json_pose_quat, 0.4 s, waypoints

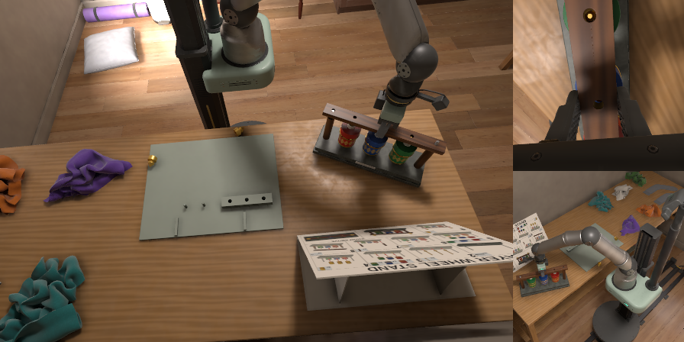R 407 -392 154, 0 0 -100, -46 -89 0, 36. Base. Camera 78 -856 833, -3 47 -88, 100 -6 -6
{"arm": {"position": [0.407, -0.392, 0.154], "rotation": [0.000, 0.971, -0.239, 0.001], "gripper": 0.036}, "base": [0.000, 0.000, 0.000]}

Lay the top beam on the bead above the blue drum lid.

{"arm": {"position": [0.407, -0.392, 0.147], "rotation": [0.001, 0.971, -0.238, 0.007], "gripper": 0.023}}
